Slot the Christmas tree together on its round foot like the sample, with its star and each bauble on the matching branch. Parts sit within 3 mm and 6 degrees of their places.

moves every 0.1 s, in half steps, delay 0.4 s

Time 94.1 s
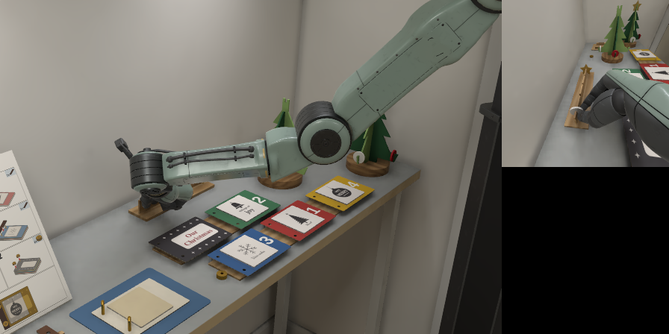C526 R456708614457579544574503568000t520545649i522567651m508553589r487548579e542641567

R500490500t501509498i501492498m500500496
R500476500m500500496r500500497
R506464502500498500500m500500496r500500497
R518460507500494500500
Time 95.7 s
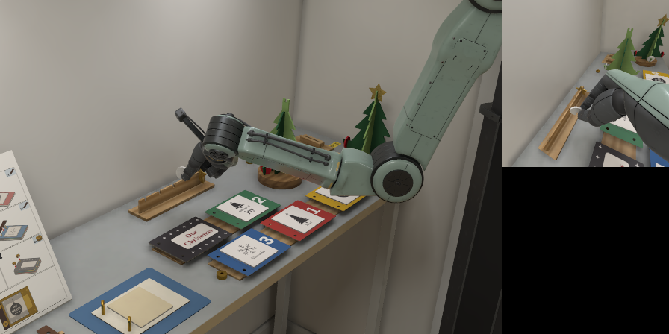C526 R481691622445579526546503589000t519547649i522565651m508553578r487550569e586663571

R580486531502470502500
R572486528502472500500
R567488526502476500500
R561490524502478500500
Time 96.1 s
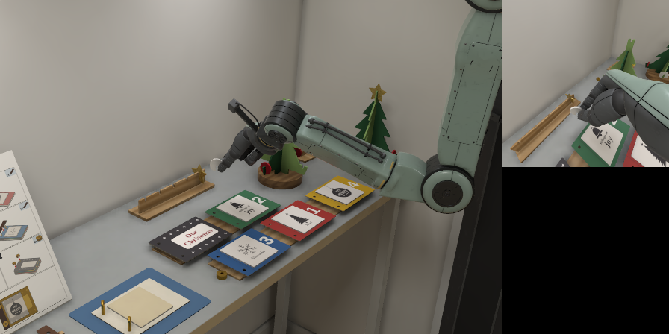C526 R501688629440579510521504598000t519547649i522565651m508553578r487550569e612665568

R557492523500478500500
R555492523500480500500
R553492523500480500500
R551492523502480500500
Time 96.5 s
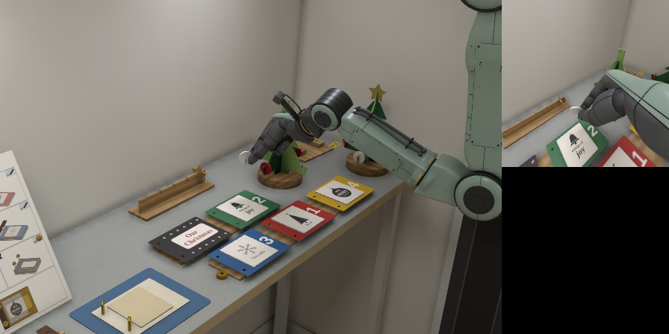C526 R514685634438579500503503600000t519547649i522565651m508553578r487550569e622664561

R553492525502480498500
R551494527500480498500
R548496529500478500500
R548498531500478500500
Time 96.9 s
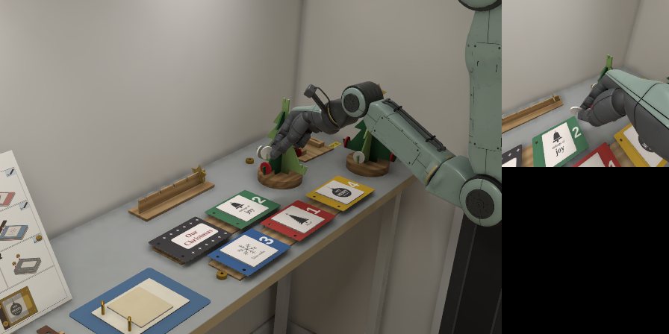C526 R526683639439579490487503599000t519547649i522565651m508553578r487550569e624663553

R550500537500476500500
R551504545500472498500
R551506557500470498500
R546514569498466498500
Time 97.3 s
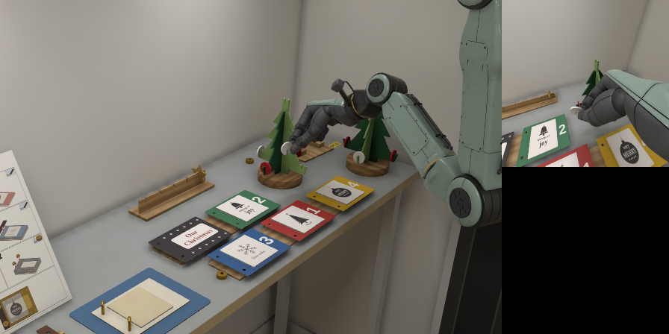C526 R539682645442579480470502595000t519547649i522565651m508553578r487550569e615664552

R538522572498466500500
R526530566500470500500
R513536547500476498500
R501538524500486498500
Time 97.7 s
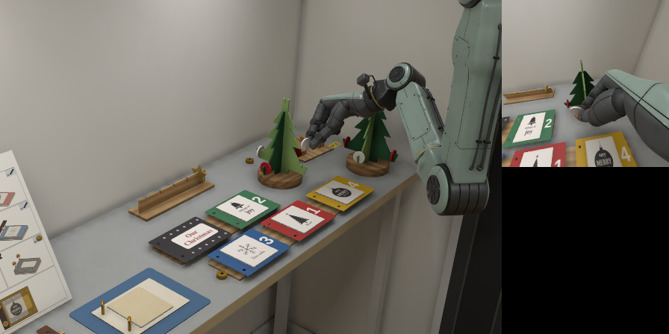C526 R550684656448579467449503586000t519547649i522565651m508553578r487550569e609665570

R492532508502494498500
R492518500
hold
hold
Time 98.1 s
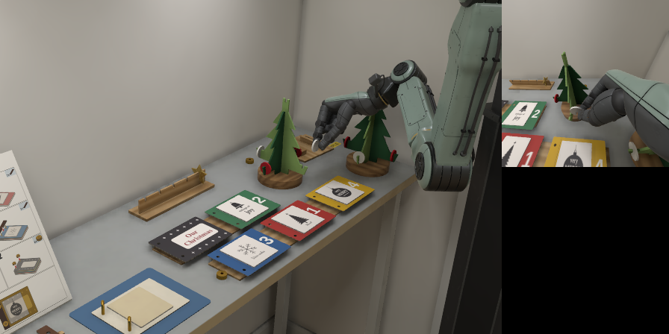C526 R554690667455578457435503576000t519547649i522565651m508553578r487550569e608664585

hold
hold
R491502489502504502500
R483506479504506504500
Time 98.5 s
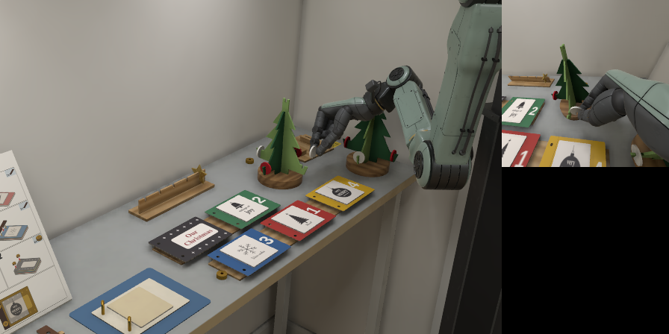C526 R553694667456579457433503575000t519547649i522565651m508553578r487550569e607664586

R479510477504506502500
R481510481
R487512487
R492512494
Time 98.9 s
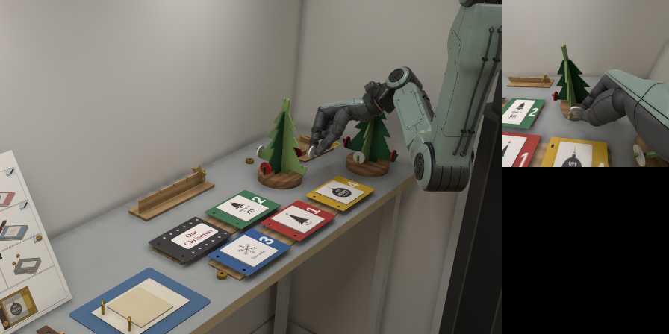C526 R551694665454579460435501576000t519547649i522565651m508553578r487550569e607664583

R496514498
R498516498
R500516500
R500514500
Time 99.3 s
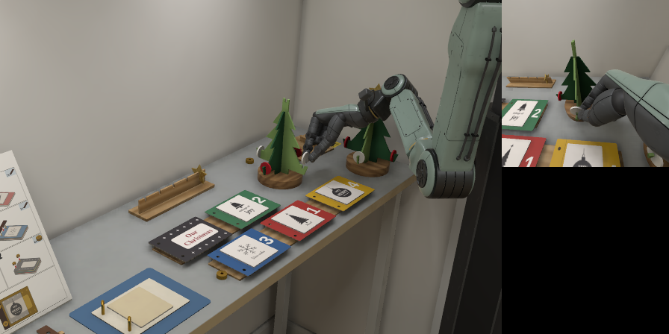C526 R548696662453579461436500577000t519547649i522565651m508553578r487550569e607665579

R500512500
R500510500
R498506502
hold
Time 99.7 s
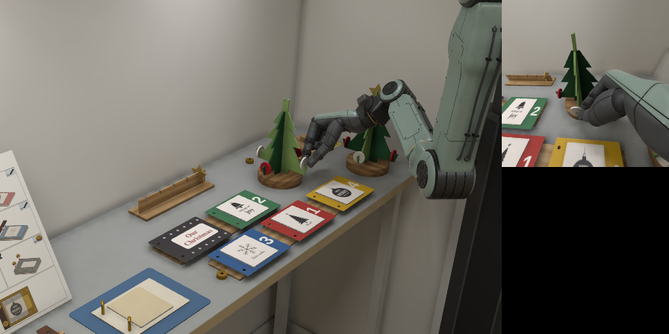C526 R548700662453579461436500577000t519547649i522565651m508553578r487550569e607665578

R496500504
R496500504
R498502502
R502506498t502508497
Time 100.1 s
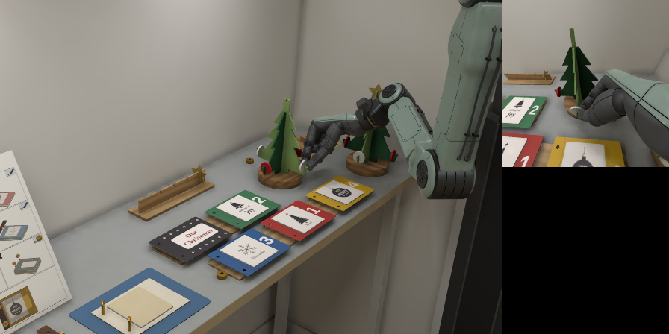C526 R548701662453579461436500577000t519547649i522565651m508553578r487550569e607665578

R502506498
R502506498
hold
hold
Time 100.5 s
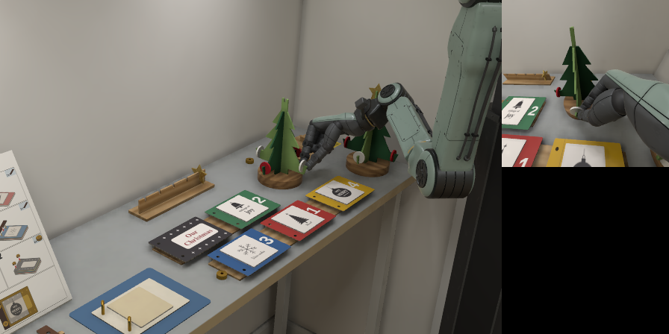C526 R547702662453579461436500577000t519547649i522565651m508553578r487550569e607665579

R500500500
hold
hold
Rt501506499i501494498
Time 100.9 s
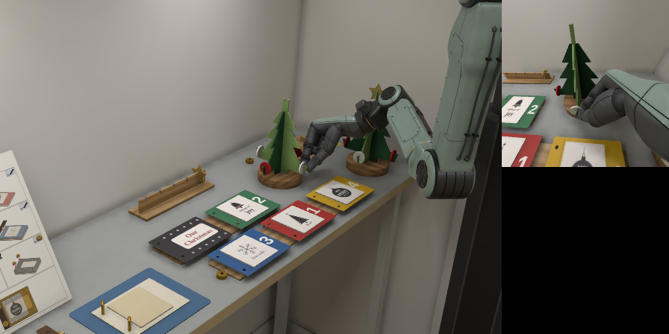C526 R547703662453579461436500577000t520546649i522565651m508553578r487550569e607665579

Rt500502499i500498499
Rt500500499i500501500
Rt500499500
Rt500499500i500501500
Rt500499500i500501500
Rt500497500i499503500
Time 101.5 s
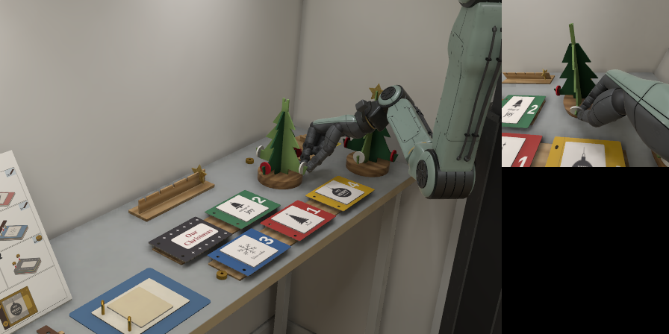C526 R547703662453579461436500577000t520546649i522565651m508553578r487550569e607665579

Rt500494500i499507500m500499503r500499503
Rt500493500i499508499m500499506r500499506
Rt500496500i499505499m500500504r500499507
Rt500499500m500500503r500499506
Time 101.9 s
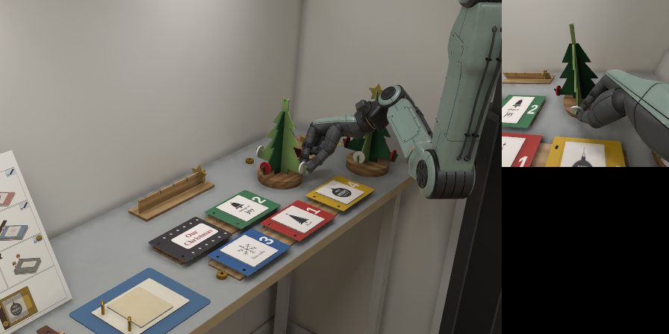C526 R547703662453579461436500577000t519544649i522567651m508553578r487550569e607665579

Rm500500503r500499504
R502498500
R508484508m499500503r500500502
R515468517m499500503
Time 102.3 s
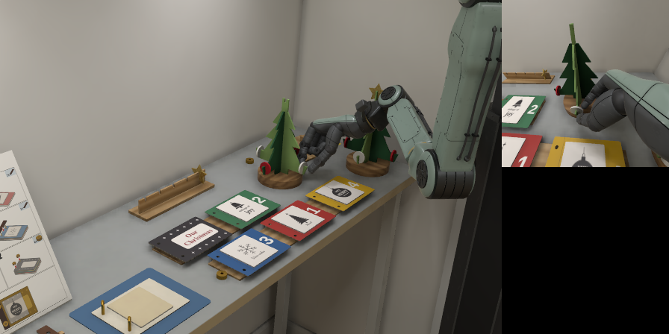C526 R547703662453579461436500577006t519538649i521573650m508552583r487549575e607665579

R521460521
R523460519m500500503
R515474511
hold
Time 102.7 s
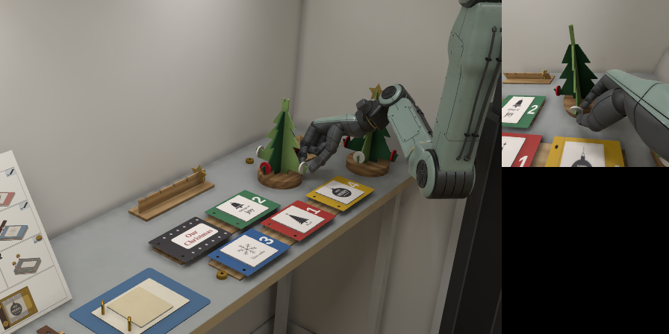C526 R549701663453579461436500577006t519538649i521574650m508552586r487548579e607665580

hold
hold
hold
R499480486502508500500
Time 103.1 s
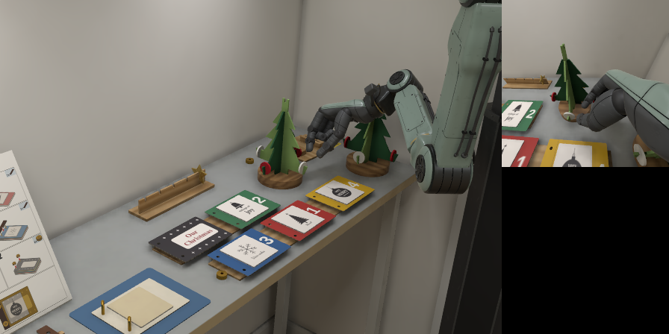C526 R552694667453579461436500577006t519538649i521574650m508552589r487548580e608664583

R498458470502516498500
R493446455502524496500
R483440447502530494500
R473442448502534494500
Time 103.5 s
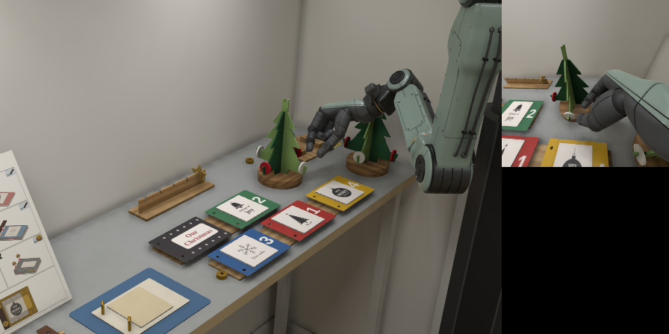C526 R552694666453579461437500578006t519538649i521574650m508552589r487548580e608664581

R465450454502534494500
R458466462502532494500
R454478469502528496500
R451488475502524496500
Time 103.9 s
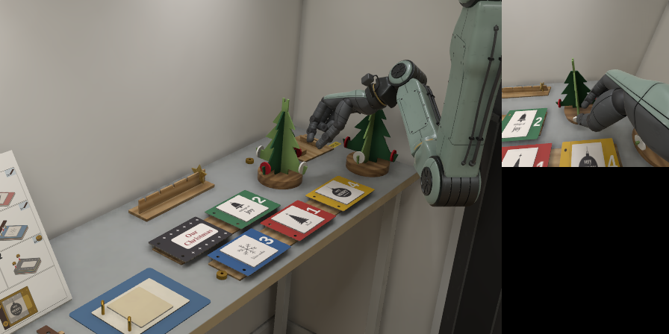C526 R550683658450581471451500587006t519538649i521574650m508552589r487548580e609665569

R447498483500524496500
R445504487500524496500
R443508489500522496500
R440512491500524496500
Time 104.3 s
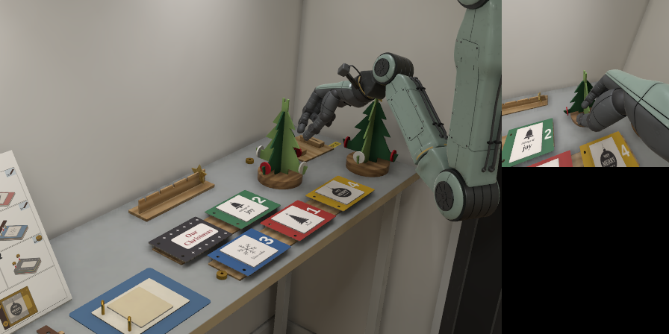C526 R540675650448585487476500597006t519538649i521574650m508552589r487548580e614664558

R440514491500528496500
R438516490500530494500
R438518492500532494500
R438520494500534494500
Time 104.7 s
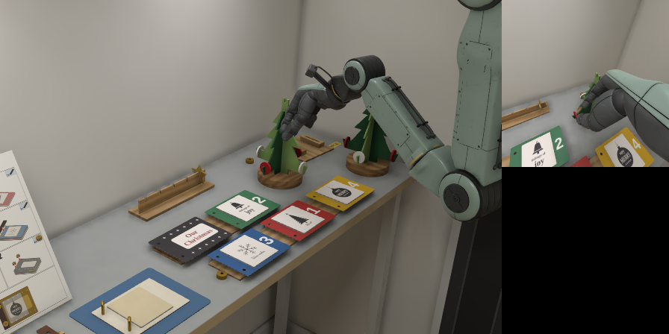C526 R528676647450586497493500600006t519538649i521574650m508552589r487548580e615665563

R440520495498536494500
R444520497498536492500
R448522499496536492500
R450524499496534494500
